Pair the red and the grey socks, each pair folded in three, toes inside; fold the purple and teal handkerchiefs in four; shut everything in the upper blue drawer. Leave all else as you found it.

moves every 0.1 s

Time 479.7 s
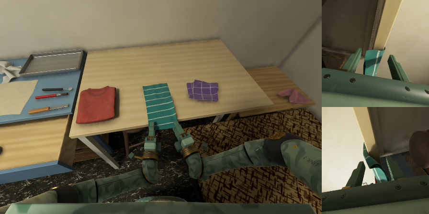C553 R518650332462504593501600496051e586592280 L491650331504498600500400498063e434612251 E500554

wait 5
L500500499
hold
L500499499
L500499499
hold
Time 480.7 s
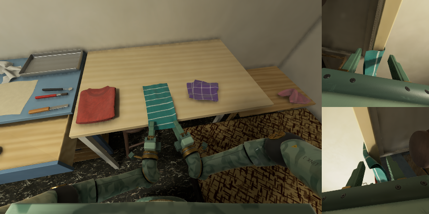C553 R518650332462504593501600496051e585592280 L491650331504498600500400498063e433612251 E500554

hold
L500495499
L500491498
L500492497
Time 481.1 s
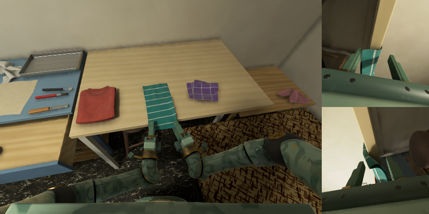C553 R518650332462504593501600496051e585592280 L491648330504498600500400498063e432612251 E500554

L500493495
L500494494
L500494494
L501493494
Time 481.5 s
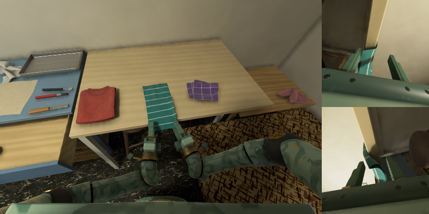C553 R518650332462504593501600496051e585592280 L491646328504498600500400498063e430612249 E500554

L500493495
L500493495
L500492495
L500492497
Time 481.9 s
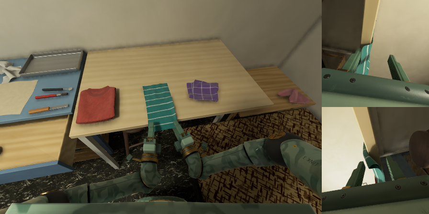C553 R518650332462504593501600496051e585592280 L491642326504498600500400498063e428613248 E500554

L500493498
L500493499
L500493499
Le498499503
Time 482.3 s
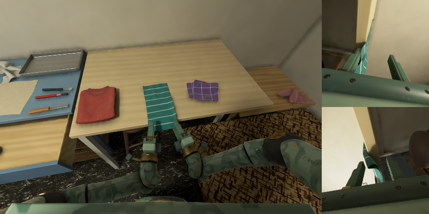C553 R518650332462504593501600496051e585592280 L491640325503498600500400498063e427612247 E500554

hold
hold
hold
R497499499 L500504500500500500479
